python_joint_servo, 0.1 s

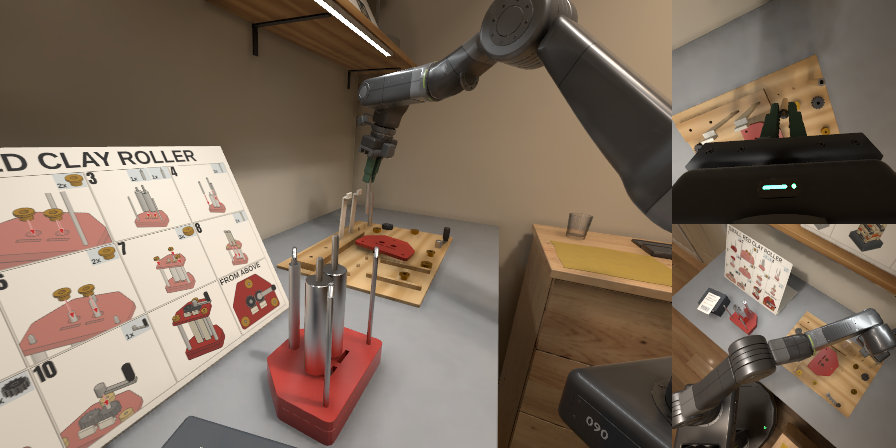R joints 69 57 35 4 73 -14, 285 -718 176, 15 -22 -96, -82 -57 0, 12. Torso joints 424. Base. Camera 561 150 291, -20 -94 -28, -98 19 4
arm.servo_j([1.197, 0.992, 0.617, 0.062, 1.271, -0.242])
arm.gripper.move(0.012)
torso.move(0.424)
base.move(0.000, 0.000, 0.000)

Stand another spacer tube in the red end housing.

arm.servo_j([1.146, 0.845, 0.843, 0.061, 1.193, -0.238])
arm.gripper.move(0.000)
